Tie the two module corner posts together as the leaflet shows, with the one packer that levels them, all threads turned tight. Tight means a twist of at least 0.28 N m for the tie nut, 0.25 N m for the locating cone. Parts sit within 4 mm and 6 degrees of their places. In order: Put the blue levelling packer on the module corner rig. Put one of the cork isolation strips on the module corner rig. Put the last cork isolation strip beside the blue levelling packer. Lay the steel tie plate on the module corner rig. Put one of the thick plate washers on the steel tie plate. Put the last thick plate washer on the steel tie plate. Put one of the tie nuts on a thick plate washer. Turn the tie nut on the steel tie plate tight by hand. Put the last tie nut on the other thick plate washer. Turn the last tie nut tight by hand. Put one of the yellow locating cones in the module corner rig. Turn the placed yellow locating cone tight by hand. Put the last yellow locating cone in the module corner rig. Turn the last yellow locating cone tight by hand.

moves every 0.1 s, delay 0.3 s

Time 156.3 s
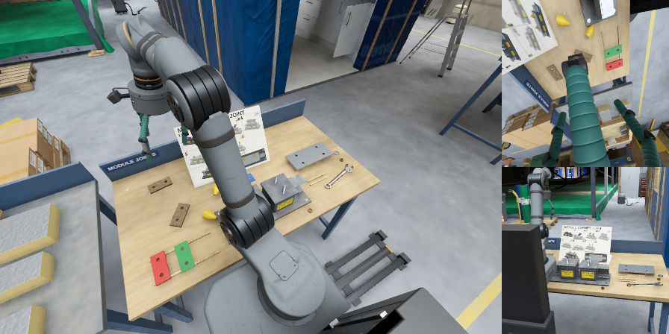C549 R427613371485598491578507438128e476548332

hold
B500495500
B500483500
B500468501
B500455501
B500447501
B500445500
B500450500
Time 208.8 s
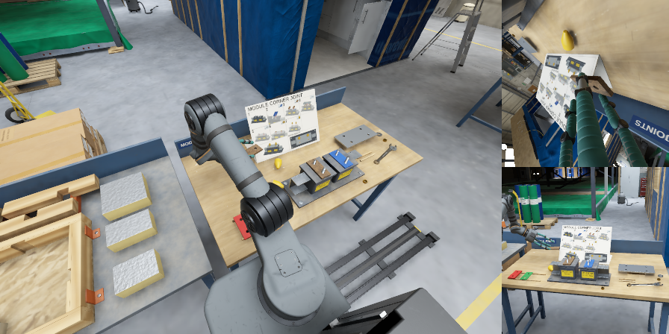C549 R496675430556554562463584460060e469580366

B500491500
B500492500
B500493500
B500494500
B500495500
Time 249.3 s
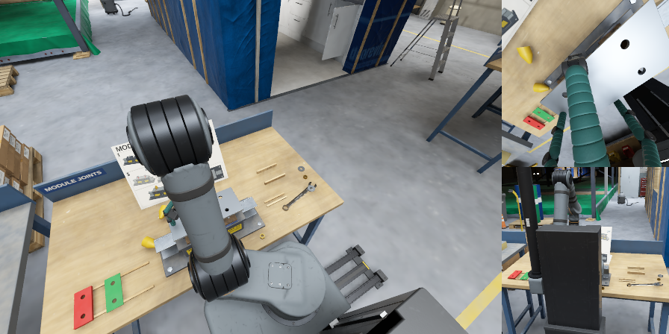C549 R450664336491600496588510547128e473545303

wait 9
R501497498502500497500
R501499498503500496500
R501500498
R501500499
R502500500501500498500
R502501499
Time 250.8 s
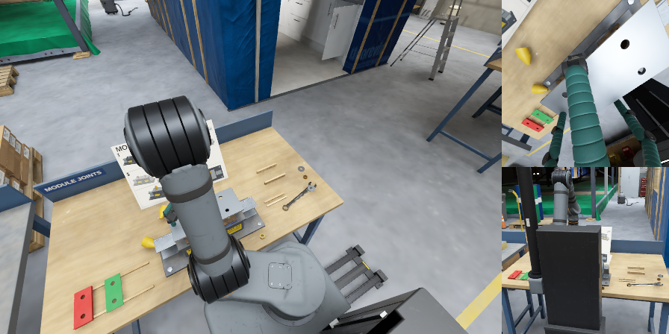C549 R450664336493600498588507546128e472545303

R501501499
R501500499
R501499500
R502500499
R502500499
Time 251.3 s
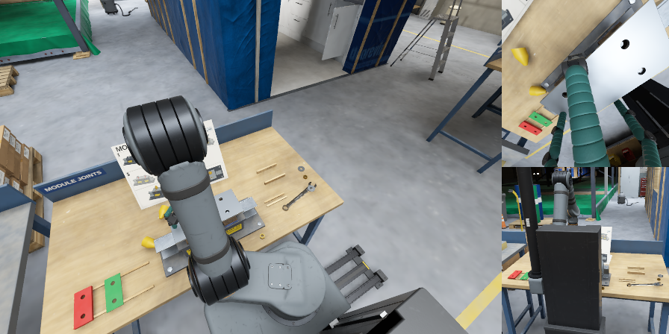C549 R450668336494600498588506547128e471546305

R501500499
R501500500
R501500499
R501500499
R501500499
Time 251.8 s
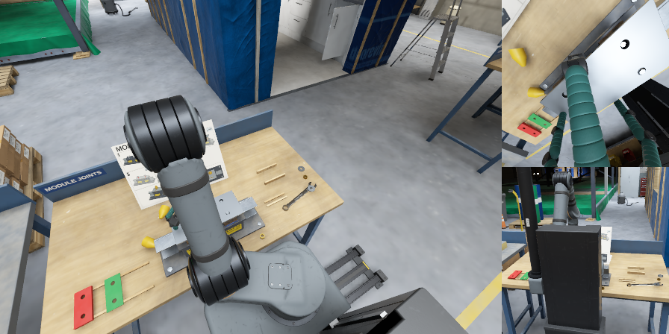C549 R450670336494600498588506547128e469547307

R501500499
R502501499
R502501499
R501500499e498502494
R501500500e498503492
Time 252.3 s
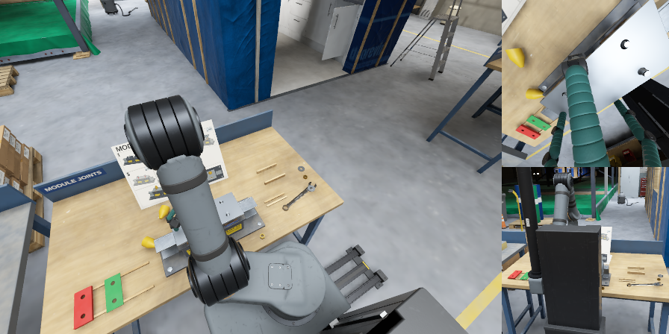C549 R450673336494600498588506547128e469548309

R502499499
hold
hold
hold
R502495499497500505510
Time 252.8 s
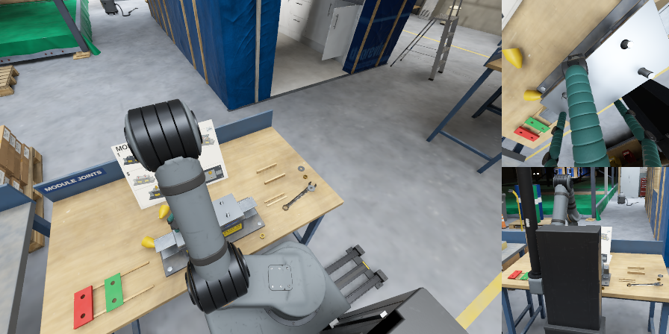C549 R450675336494600498588506547128e468550310

R503493499494500512500e518500508
R503492500492500515500
R503492500492500515500
R503492500492500515500
R503492500492500515500
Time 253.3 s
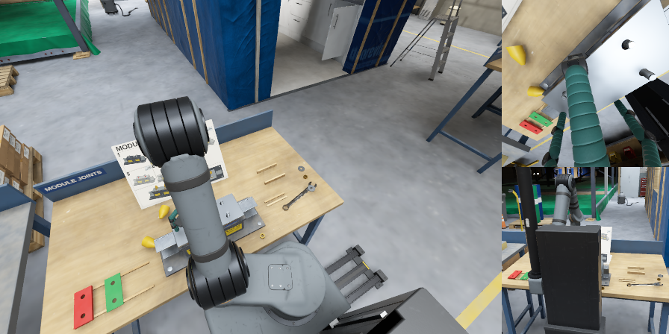C549 R450674335481598492586520546128e474550313

R503492500492500515500
R502493500493501512500
R501497499499501501500
R500500498505501490500
R499502497508501484500
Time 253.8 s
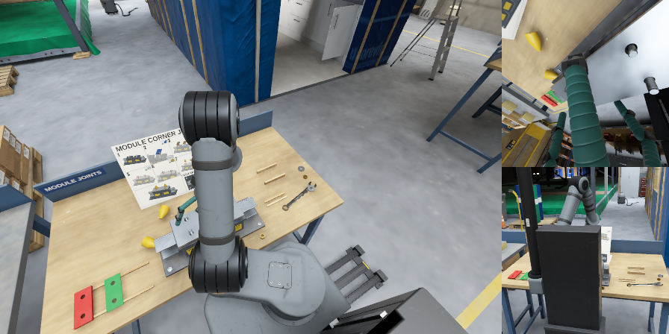C549 R451671336454585477575552542128e485555327

R499502498509501483500
R500502499509501483500
R500502499509500483500
R500501499509500484500
R500501499508500486500
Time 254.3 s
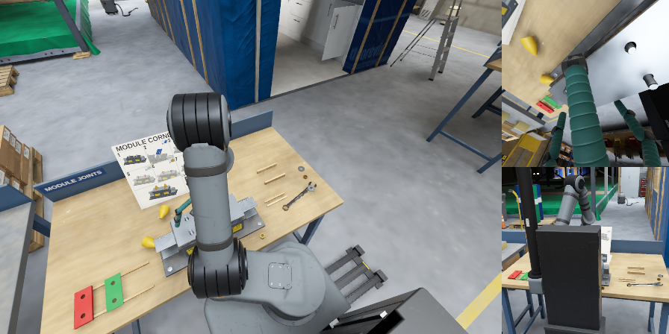C549 R450672336469594485583535544128e478551317

R500499500505500491500
hold
hold
hold
R502494499497499505500
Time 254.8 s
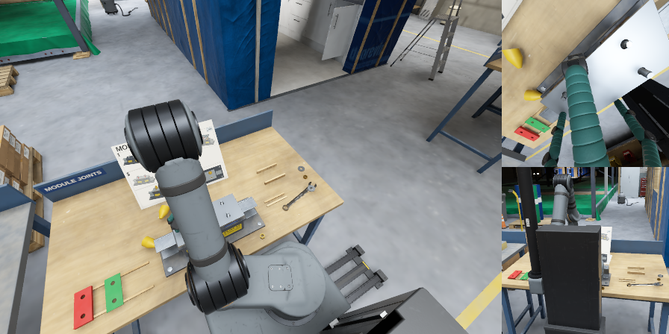C549 R450675336495600499588505546128e468550309

R502491499493499512500e518500508
R503491500491500515500e522500510
R503491500492500515500
R503491499492500514500
R503491500492500514500
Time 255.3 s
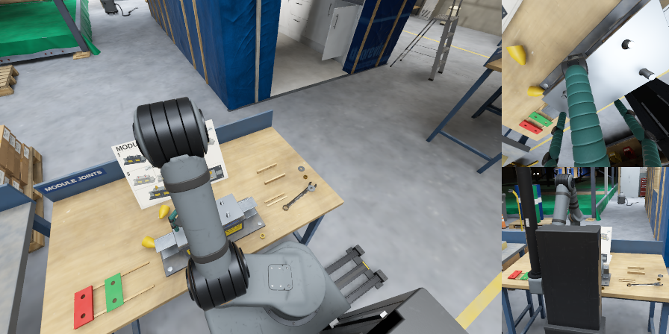C549 R450674335485599493587517547128e472550311

R503491500491501515500
R503492500492501513500
R501496499499501502500
R500500498506501489500
R499502497509501483500
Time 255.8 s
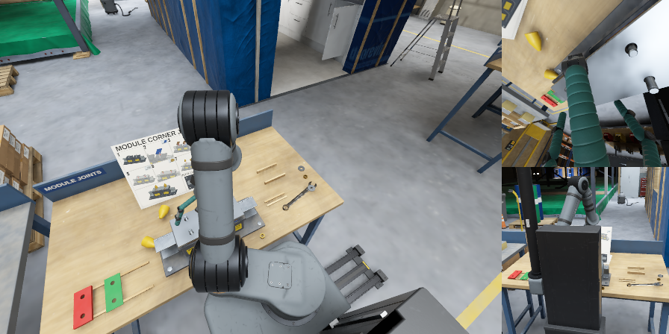C549 R451670336456587478576549542128e483553324

R499501498509501483500
R500501499509500483500
R501501499509500484500
R501501499509500484500
R500500500508500485500
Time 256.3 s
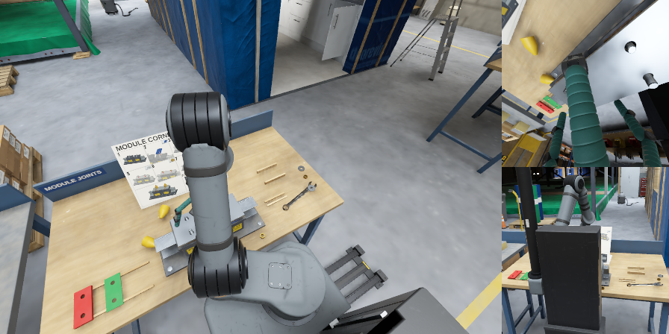C549 R450672336472595486584531544128e475550314

R500498500506500491500
hold
hold
hold
hold
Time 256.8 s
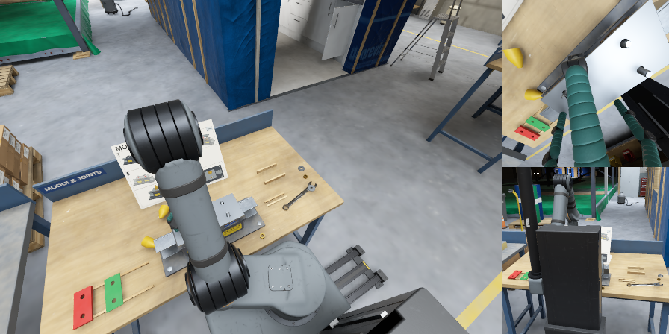C549 R450673336495600499588505546128e468549308

hold
hold
R500500499
hold
hold
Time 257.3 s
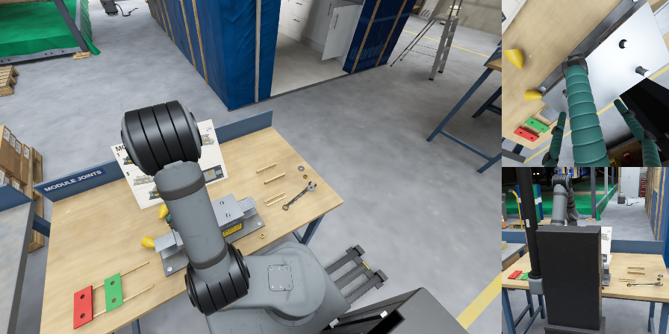C549 R450673336495600500588505547128e468549307

hold
R502485501500500500460
R506471505500500500460
R517469513500500500460
R528474522500500499460
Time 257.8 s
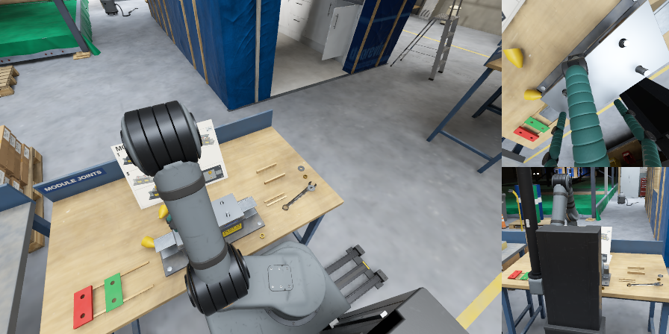C549 R450670335495600499588505547128e469548305

R536483529500500499460
R540492532500500499460
R541499532499500499460
R541503532500500499460
R540506533
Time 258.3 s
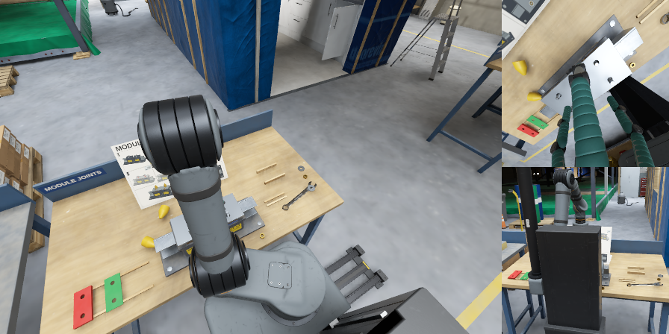C549 R465659348495600500588504547091e478544305

R540508532
R540509532
R540511531
R539512531
R539512531501500499500
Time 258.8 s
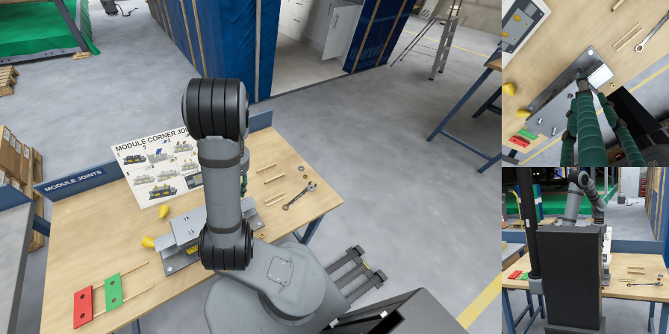C549 R485662363495600500588504547051e486546319

R539513531501500498500e520515530
R538514531
R537515530
R539515531501500499500
R539516531
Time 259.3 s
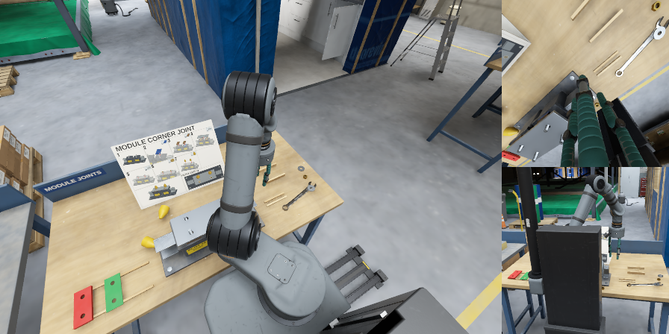C549 R507669380496600500588503547051e498552338

R538516531501500499500
R537517530
R537517530
R537518530501500499500
R537519531
